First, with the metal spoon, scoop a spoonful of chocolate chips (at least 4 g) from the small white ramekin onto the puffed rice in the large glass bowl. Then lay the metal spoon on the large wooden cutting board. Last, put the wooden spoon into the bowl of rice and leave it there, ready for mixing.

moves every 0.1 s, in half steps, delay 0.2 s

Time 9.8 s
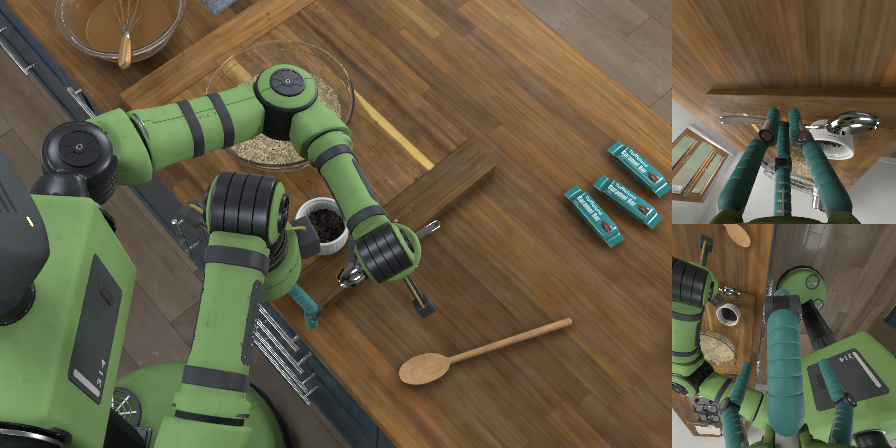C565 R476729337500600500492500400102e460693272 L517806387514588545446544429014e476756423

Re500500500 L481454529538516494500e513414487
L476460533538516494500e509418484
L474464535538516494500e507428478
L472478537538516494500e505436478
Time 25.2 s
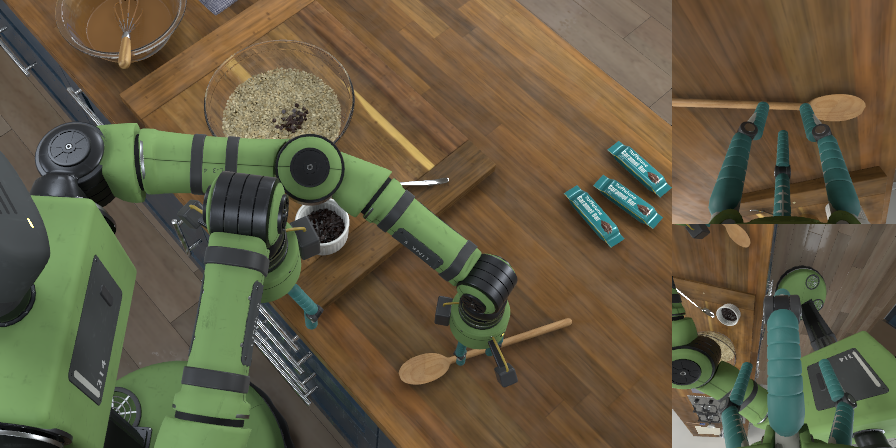C565 R476729336500600500492500400102e460693272 L546821349503600493433497426042e485746386

hold
hold
hold
L500500498
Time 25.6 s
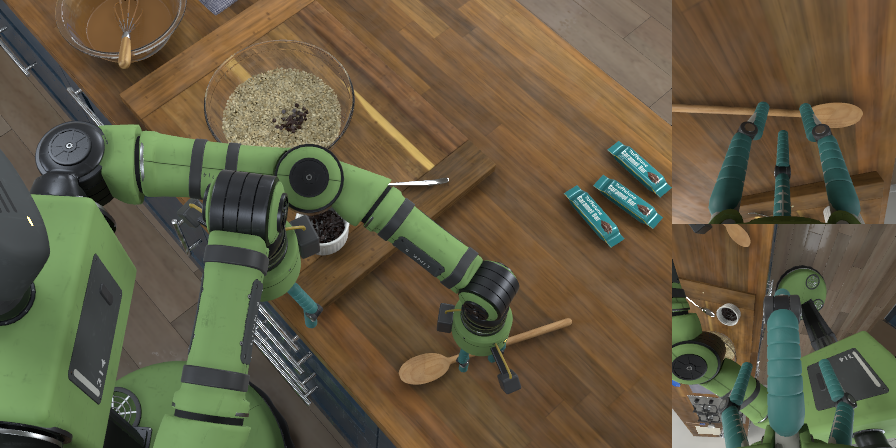C565 R476729337500600500492500400102e460693272 L546821348503600493433497425042e485747384

L500508502
L498522506500502498500
L498536508
L498540506
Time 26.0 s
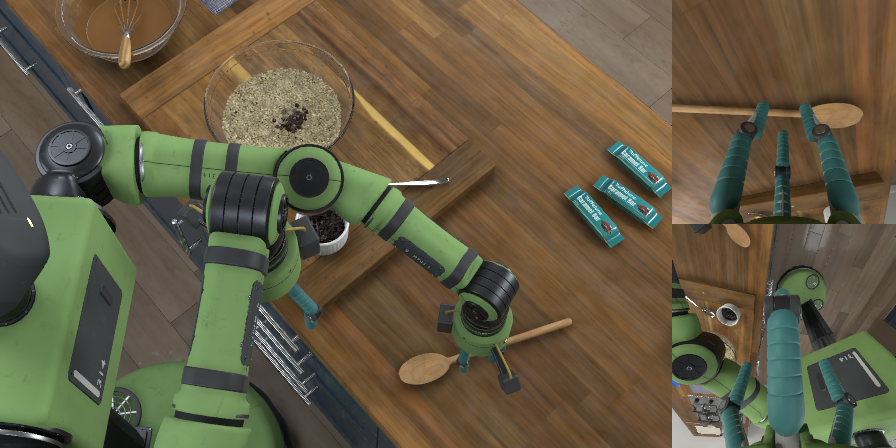C565 R476729337500600500492500400102e460693272 L547821348503600493434497425042e485747385

L500536502
L500526498
L500518500500500500479
L498510504
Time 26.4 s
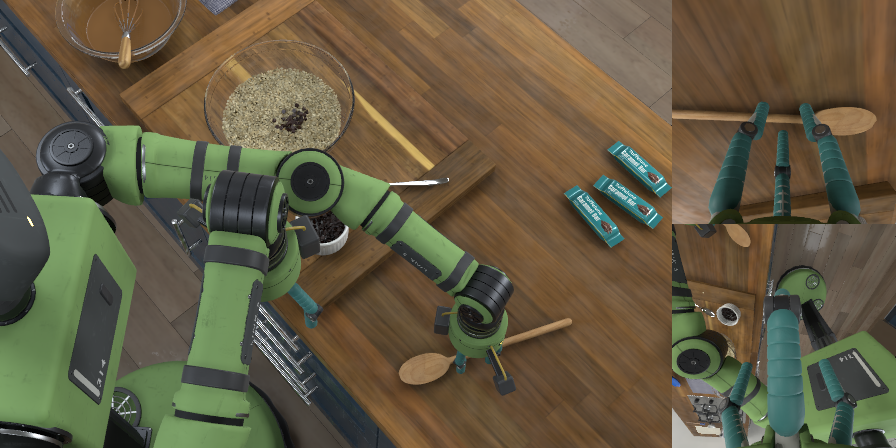C565 R476729337500600500492500400102e460693272 L546828349504600493433498426042e485750385

hold
hold
hold
hold
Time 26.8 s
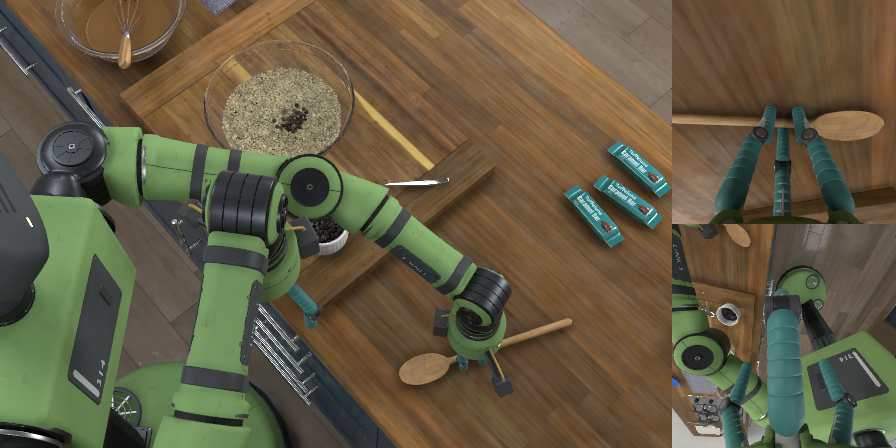C565 R476729337500600500492500400102e460693272 L546830349504600493433498426021e485752384

L500500500500500500479
hold
hold
hold
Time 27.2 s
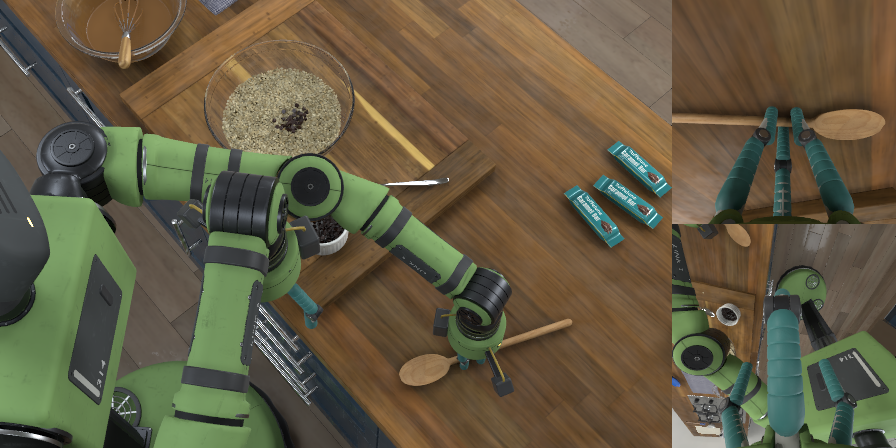C565 R476729337500600500492500400102e460693272 L546830349504600493433498426018e485752384

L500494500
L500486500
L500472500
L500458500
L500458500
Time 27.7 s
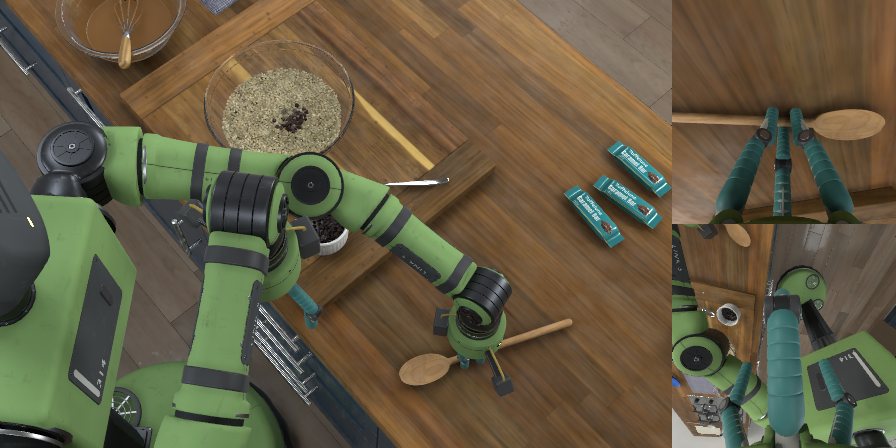C565 R476729337500600500492500400102e460693272 L546829349504600493433498426017e485751385

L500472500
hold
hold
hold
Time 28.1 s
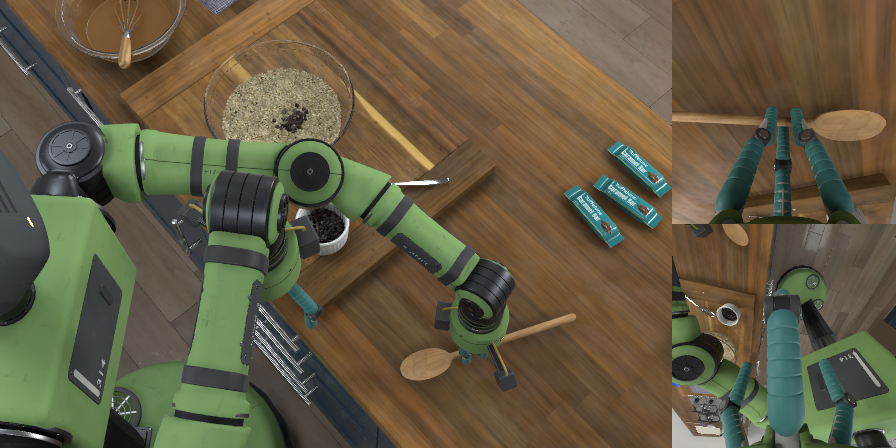C565 R476729337500600500492500400102e460693272 L546823349504600493433498426019e485747387

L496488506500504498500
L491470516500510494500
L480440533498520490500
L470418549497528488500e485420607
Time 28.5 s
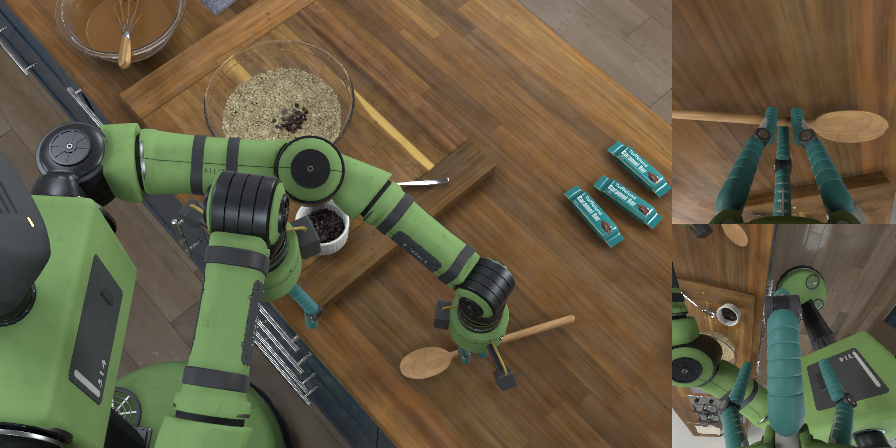C565 R476729337500600500492500400102e460693272 L546822350505600493432498427019e485746388

L457408564497534486500
L450412572497538486500
L444422579497538486500
L442430585497538486500
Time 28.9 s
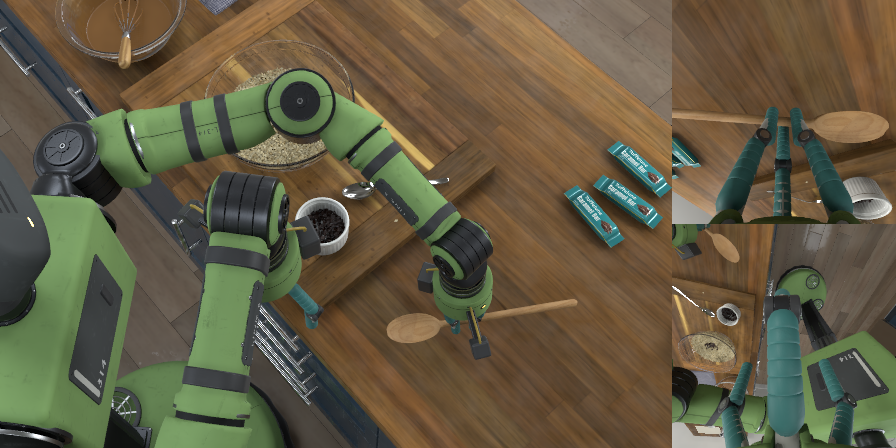C565 R476729337500600500492500400102e460693272 L540808359512599491420504440017e483733405

L437442591497538484500
L435450595497538484500
L433458599497538484500
L431464601497538486500
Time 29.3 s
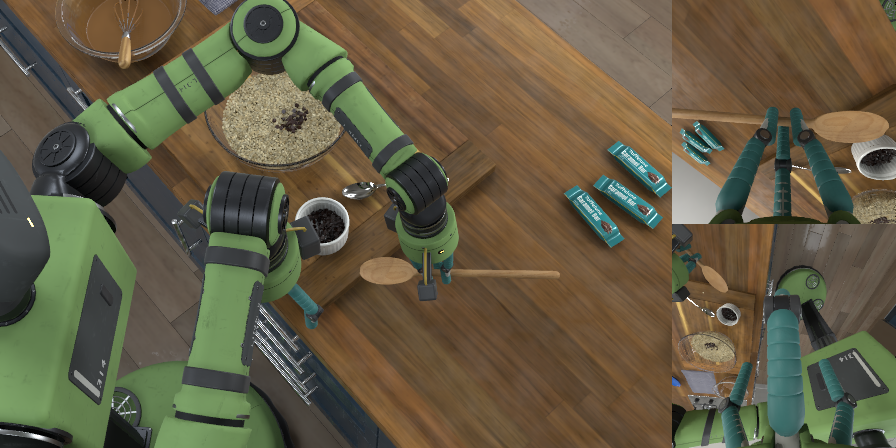C565 R476729337500600500492500400102e460693272 L529796374520597485409512460017e472725428

L431472601499538486500
L431478603499538486500
L431484603499536484500
L429490605497536486500
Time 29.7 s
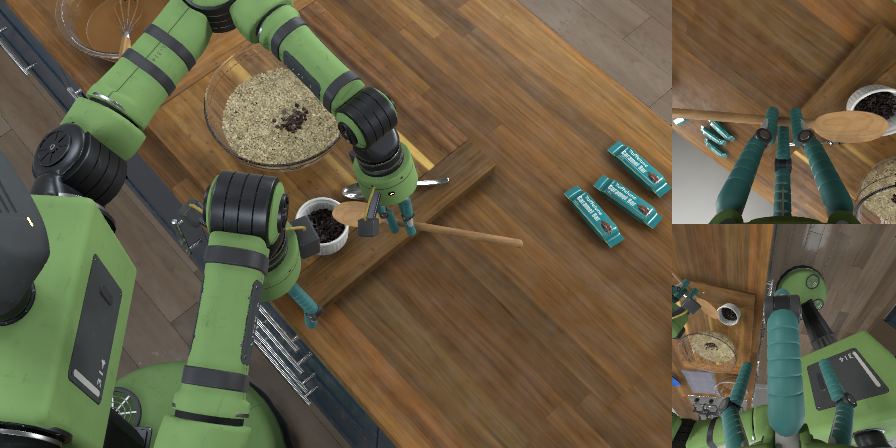C565 R476729337500600500492500400102e460693272 L517789392525594478404521482017e453727448

L429496605499532488500
L429502605498528490500
L429508605500520492500
L429514605500514494500
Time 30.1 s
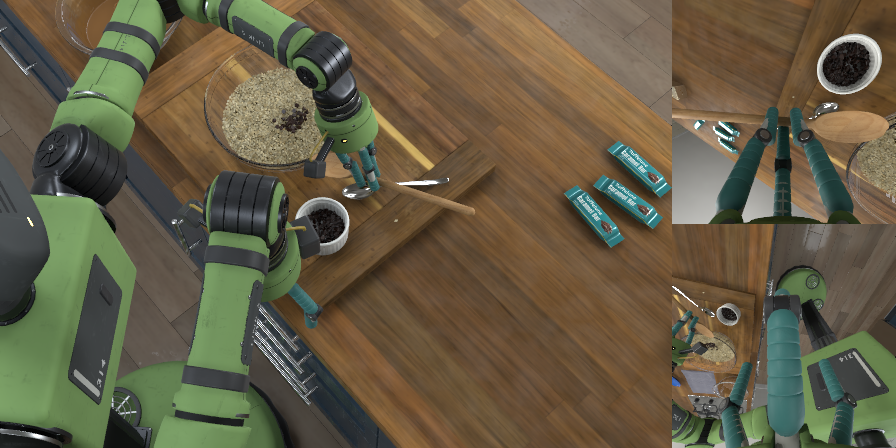C565 R476729337500600500492500400102e460693272 L504787410528591470405530502017e430737461

L429522605e396556501
L433530601e408556494
L448528580
L463524554
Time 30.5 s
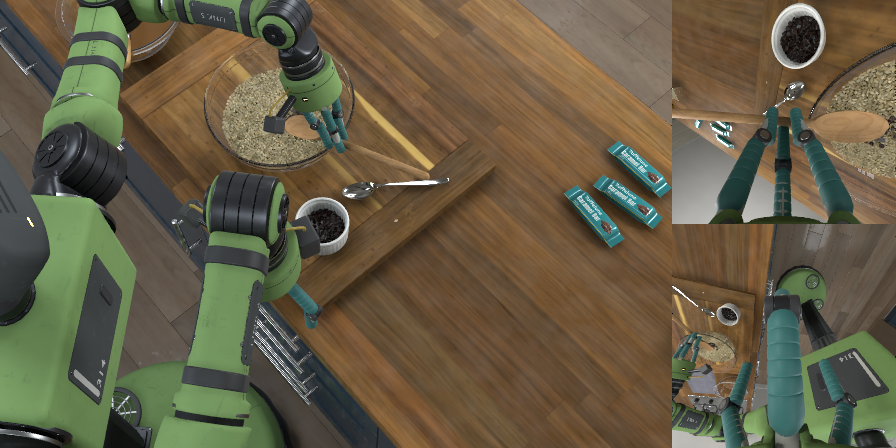C565 R476729337500600500492500400102e460693272 L492790428529590468406534509017e410747463

L483514529
hold
hold
hold
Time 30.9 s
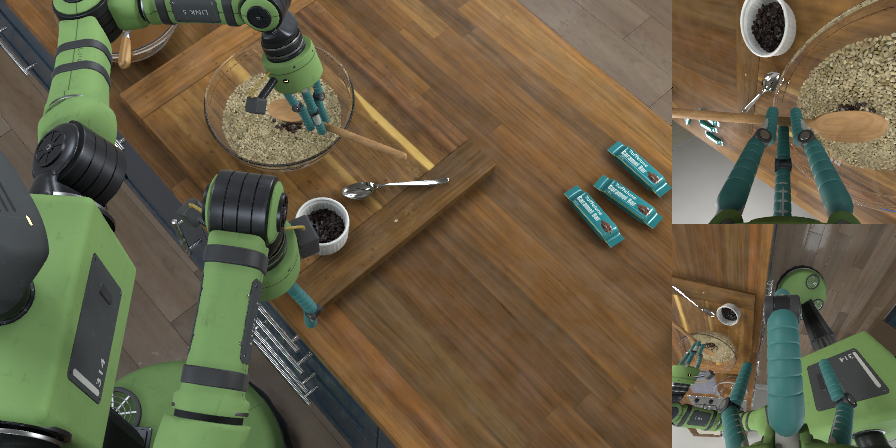C565 R476729337500600500492500400102e460693272 L485794437529590468406533509017e400753462

hold
L494506510498500500500
L485516517498500498500
L475530529496500496500
L468542534496500496500
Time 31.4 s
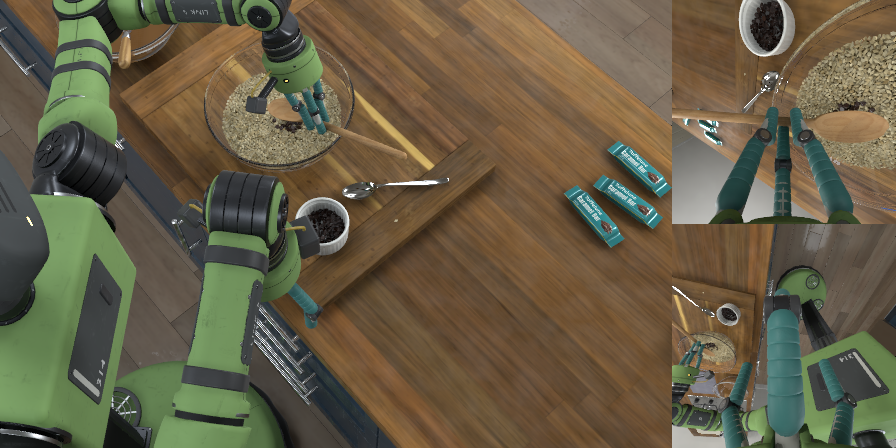C565 R476729337500600500492500400102e460693272 L485794438529590468406533509017e400753462

L468544532
L473540527e469520488
L477530521
L479522517
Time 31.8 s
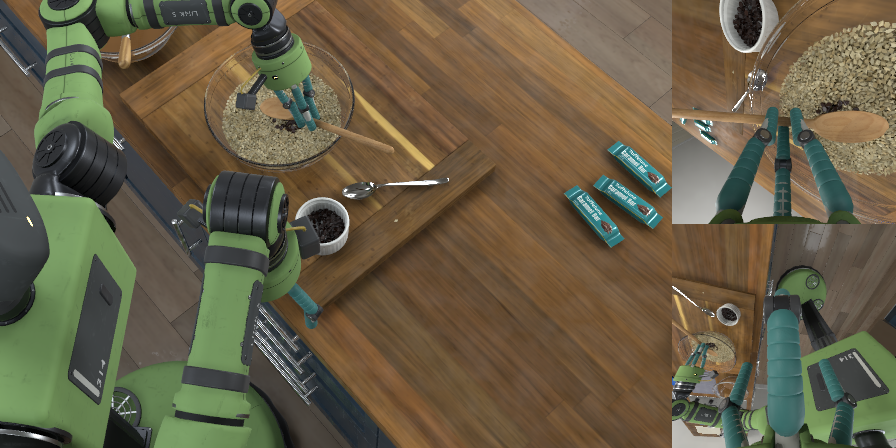C565 R476729337500600500492500400102e460693272 L480800443531589466407535509017e393756460

L479518515500500500500
L479516515
L483512513
L488508509500500500516
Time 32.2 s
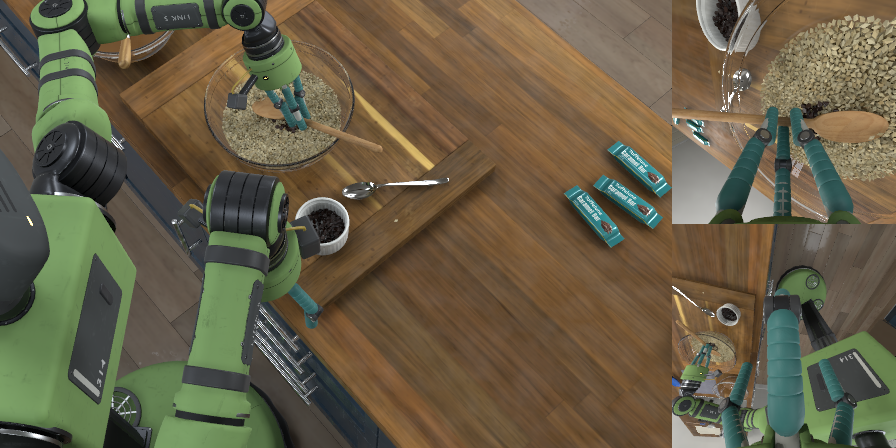C565 R476729337500600500492500400102e460693272 L476805447531589466407535509017e389758458

L494504506
hold
hold
hold
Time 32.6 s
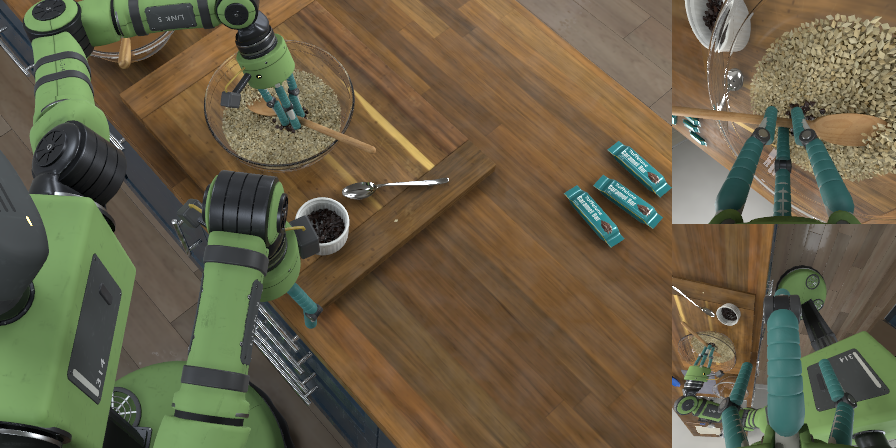C565 R476729337500600500492500400102e460693272 L474807449531589466407536509028e387759458

hold
hold
hold
hold
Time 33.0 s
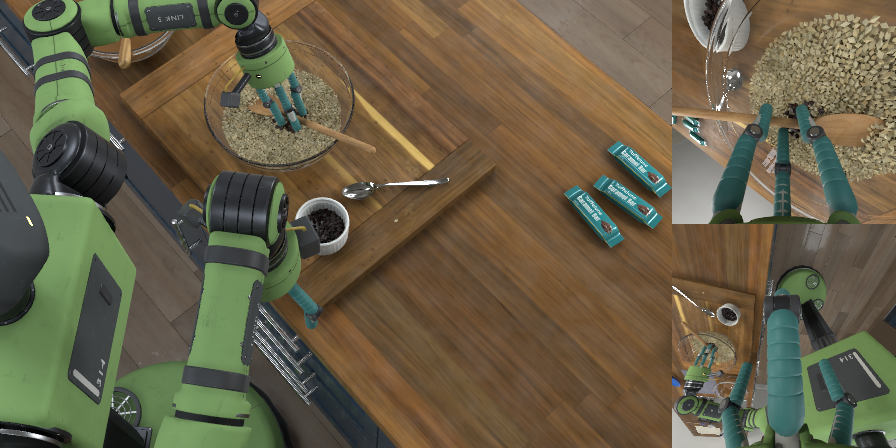C565 R476729337500600500492500400102e460693272 L474807449531589466407535509033e387759458

hold
L500492500
L498478502
L496456504
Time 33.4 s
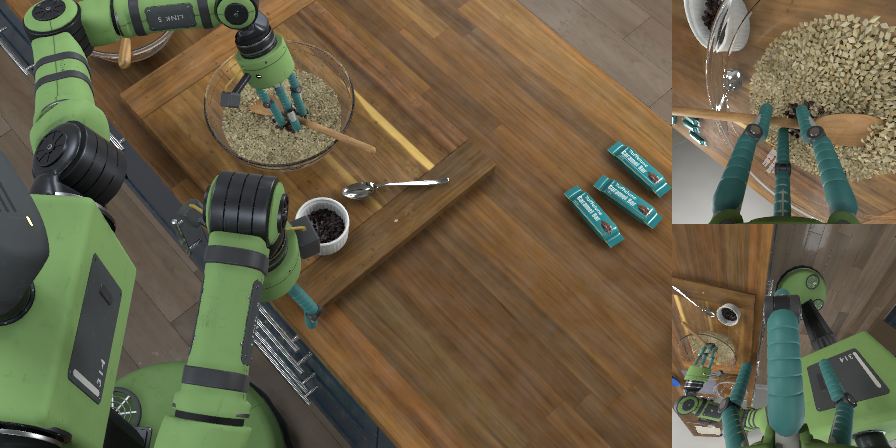C565 R476729337500600500492500400102e460693272 L474807449531589466407535509033e387759458

L492434504500498500518e498498500
L486414497e498500500
L478400491500500500540e498500500
L473392487500500500500
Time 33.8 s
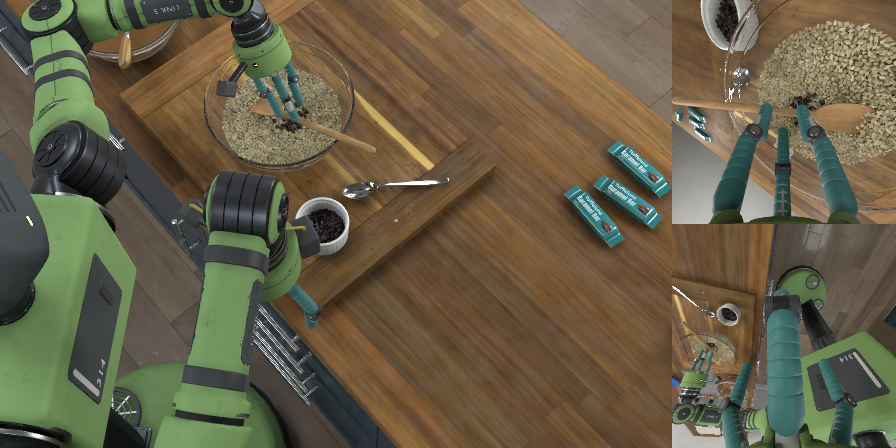C565 R476729337500600500492500400102e460693272 L473798449531589466407536508038e387758458

L471390483500500500513
L475410485
L483438489
L492470494
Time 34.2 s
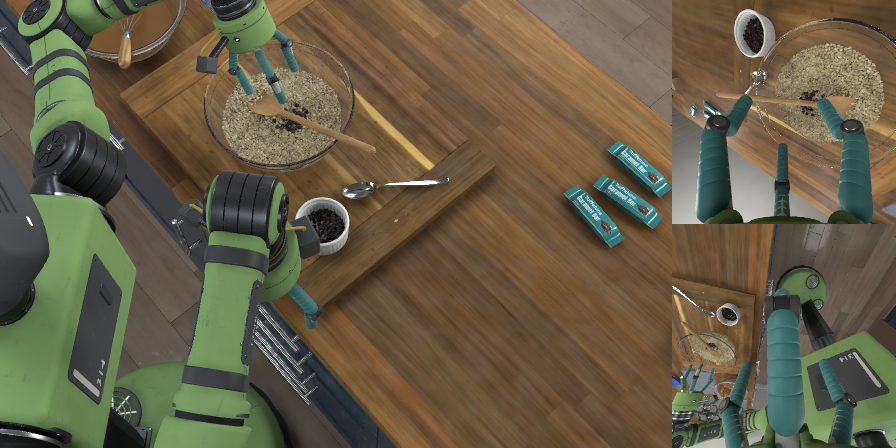C565 R476729337500600500492500400102e460693272 L468779447532589467407536508082e386757458

L498488498
hold
hold
hold
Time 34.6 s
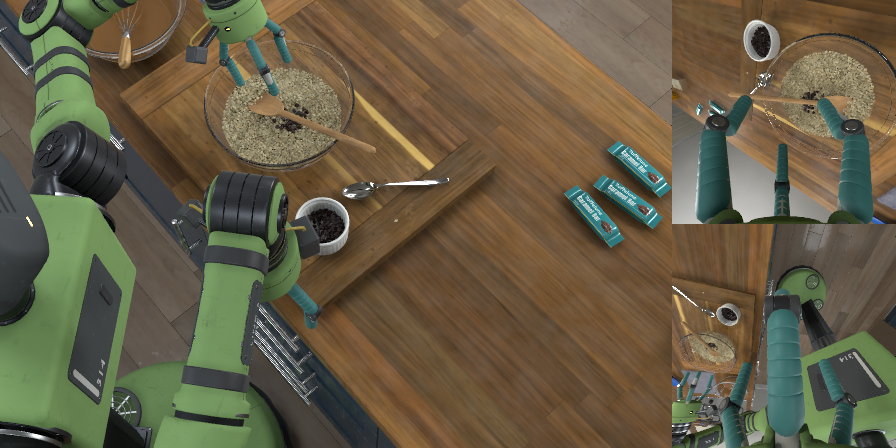C565 R476729337500600500492500400102e460693272 L466773446531589467407536508082e387756458

hold
hold
hold
hold
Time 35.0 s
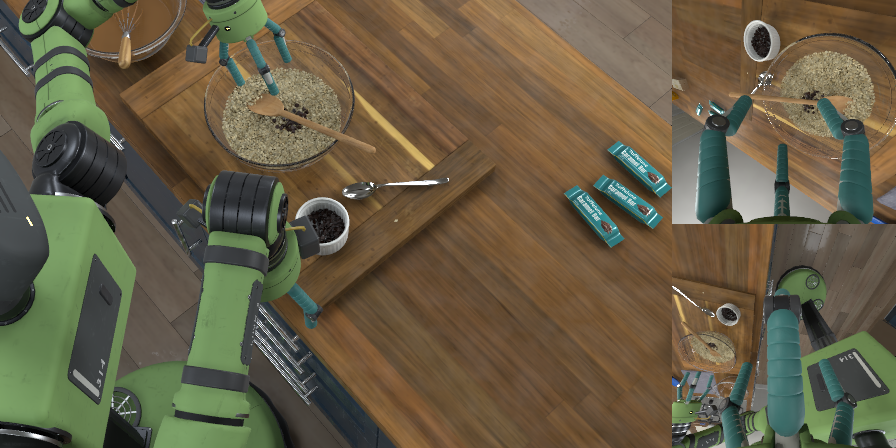C565 R476729337500600500492500400102e460693272 L466773446531589466407536508082e387756459

hold
hold
hold
hold
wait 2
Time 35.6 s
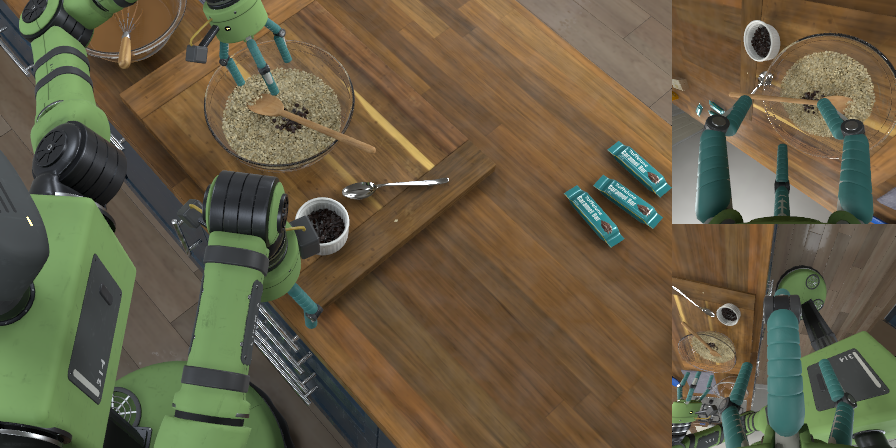C565 R476729337500600500492500400102e460693272 L466773446531589466407536508082e387756459

hold
hold
hold
hold
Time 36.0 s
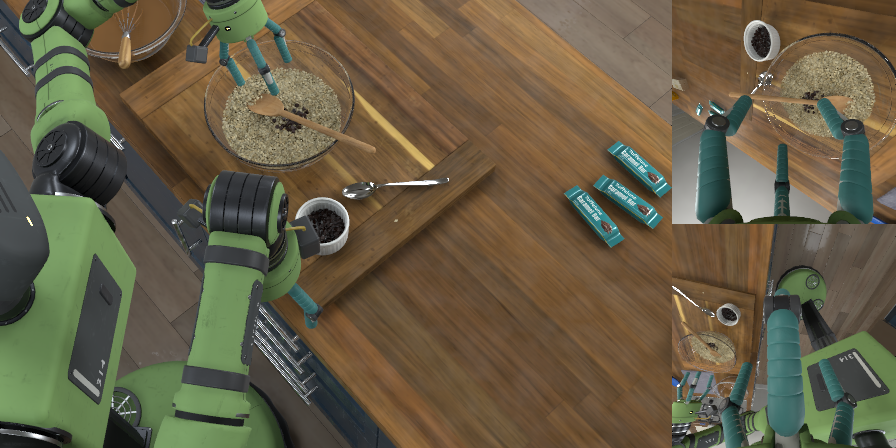C565 R476729337500600500492500400102e460693272 L466773446531589466407536508082e387756459

hold
hold
hold
hold
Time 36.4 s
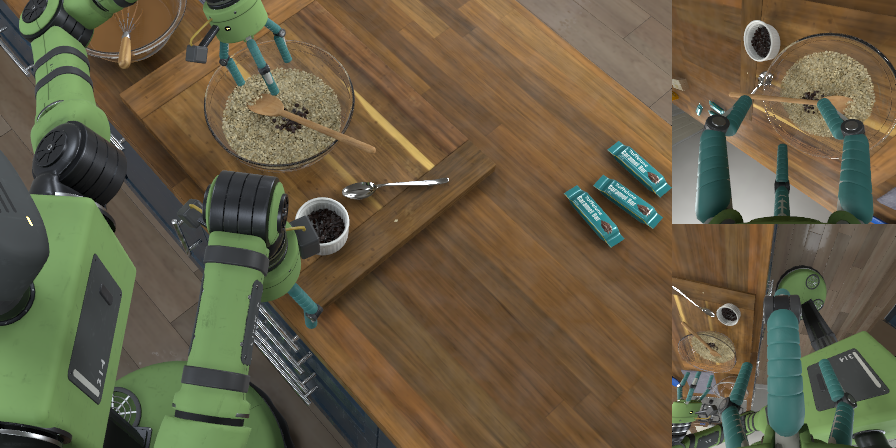C565 R476729337500600500492500400102e460693272 L466773446531589466407536508082e387756459

done
